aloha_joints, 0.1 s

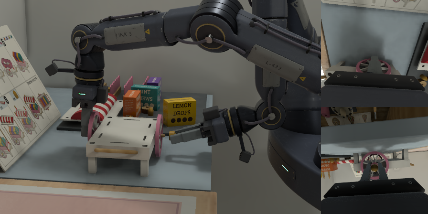R joints -57 64 -6 127 -114 76 -7, 425 -6 51, 94 -16 -31, 17 99 0, 21. L joints -21 74 11 38 -31 76 23, 637 -44 52, 7 -1 -100, -18 -98 0, 0. Torso joints 452. Base. Camera 546 1111 444, -7 -96 -28, -100 7 2
[-0.367, 1.284, 0.190, 0.661, -0.537, 1.326, 0.405, 0.00, -0.996, 1.120, -0.108, 2.222, -1.994, 1.322, -0.129, 0.19, 0.452, 0.000, 0.000, 0.000]

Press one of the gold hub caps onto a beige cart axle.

[-0.367, 1.284, 0.190, 0.660, -0.537, 1.326, 0.405, 0.00, -0.995, 1.122, -0.108, 2.224, -1.995, 1.324, -0.126, 0.00, 0.452, 0.000, 0.000, 0.000]
